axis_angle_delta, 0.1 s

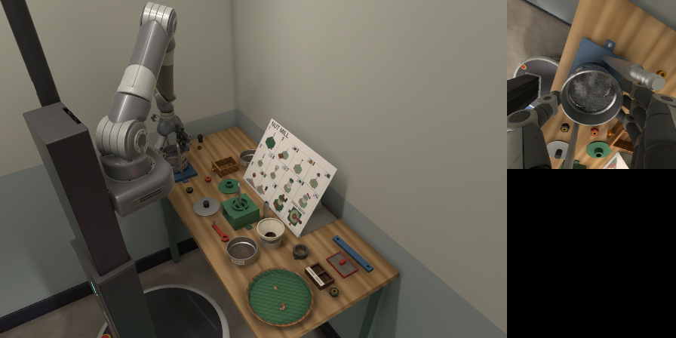R 389 369 905, 0 0 -100, 98 21 0, 103, tips 0 -64 176, 30 56 178, 0 62 178, -30 56 178. Camera -253 -948 1863, 52 61 -60, 76 -65 -1

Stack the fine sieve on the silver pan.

position: -0.1 -0.1 -0.6; gripper: 8.8; thumb: 0.0 1.2 0.0; index: 0.0 -0.3 0.0; middle: 0.0 -1.2 0.0; ring: 0.0 -0.5 0.0
